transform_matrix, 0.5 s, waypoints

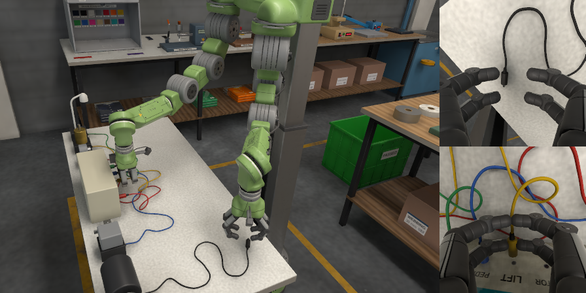R 544 74 48, -2 -16 -99, -4 99 -16, 0, tips 18 -8 131, 18 6 131, -18 11 129, -18 -13 129. L 270 486 67, 1 0 -100, 90 -44 1, 32, tips 19 24 131, 18 -24 131, -18 -24 131, -18 24 131. Base. Camera 657 1135 795, -35 -79 -50, -92 38 5
right matrix: -0.999 -0.042 -0.016 0.544 -0.039 0.986 -0.162 0.074 0.023 -0.161 -0.987 0.048; gripper: 0.000; thumb: 0.018 -0.008 0.131; index: 0.018 0.006 0.131; middle: -0.018 0.011 0.129; ring: -0.018 -0.013 0.129
left matrix: 0.444 0.896 0.007 0.270 0.896 -0.444 -0.004 0.486 -0.001 0.008 -1.000 0.067; gripper: 0.032; thumb: 0.019 0.024 0.131; index: 0.018 -0.024 0.131; middle: -0.018 -0.024 0.131; ring: -0.018 0.024 0.131
base: 0.000 0.000 0.000

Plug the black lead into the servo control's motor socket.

right matrix: -0.999 -0.042 -0.015 0.543 -0.039 0.986 -0.161 0.074 0.021 -0.160 -0.987 0.047; thumb: 0.018 0.011 0.115; index: 0.018 -0.022 0.106; middle: -0.018 -0.015 0.109; ring: -0.018 0.014 0.109
left matrix: 0.504 0.864 0.005 0.255 0.864 -0.504 -0.005 0.492 -0.001 0.007 -1.000 0.053
